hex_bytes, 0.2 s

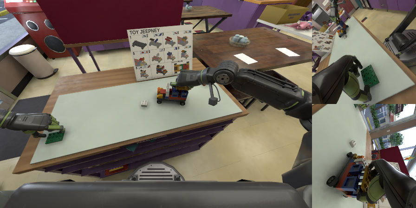R 127 379 408, -4 85 53, -99 -11 10, 21, tips 17 23 106, 17 72 108, 7 45 63, -10 43 57, -21 42 52. L -457 453 180, 1 100 0, -97 1 -26, 34, tips 15 -13 110, 15 -81 111, 6 -44 74, -10 -41 66, -21 -39 59. Base. Head 0 52. Camera 477, 0 79 62, 100 0 0

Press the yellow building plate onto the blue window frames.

8028028087FF7F17FEF1780180F806800800800800800800800800800800800800800800800800800800A56800800800800800800800800800800800800800800800800800800800800
